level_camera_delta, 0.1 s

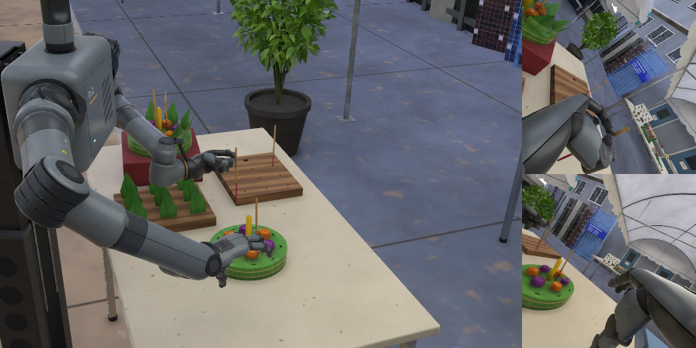R -20 866 1194, 31 87 39, 69 -49 54, 96, tips 17 -13 122, 29 106 123, 6 107 125, -18 107 121. L -45 826 1646, 100 -2 -7, -7 -23 -97, 0, tips 17 -36 108, 24 -51 110, 6 -44 64, -13 -42 56. Base. Camera 1038, 1 47 88, 100 -3 0

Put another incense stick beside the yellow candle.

R500500500t500500500i500500500m500500500r500500500 L504499436500501500501t501493497i500505496m500500500r500500500 B500500500
